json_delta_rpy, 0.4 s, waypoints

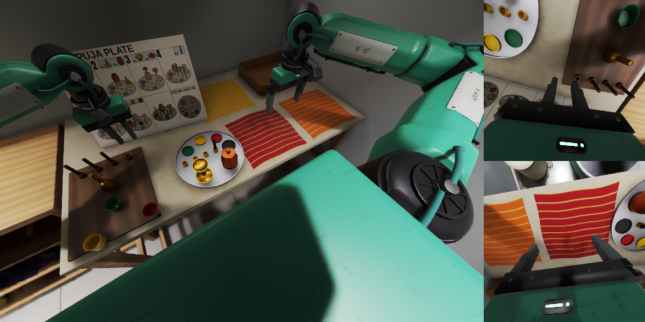R 430 -399 907, 0 0 -100, 0 100 0, 110. L 583 90 879, 0 0 -100, 1 100 0, 28. Base. Head -32 57. Camera 114 -38 1259, 46 -29 -84, -53 -85 0

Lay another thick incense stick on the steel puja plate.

{"right": {"position": {"x": 0.1, "y": 0.0, "z": 0.1}}, "left": {"position": {"x": 19.1, "y": 70.6, "z": -1.8}, "rotation": {"roll": 0.1, "pitch": 0.0, "yaw": 0.0}}, "base": {"forward": 0.1, "left": 0.1, "turn_left": 0.0}}
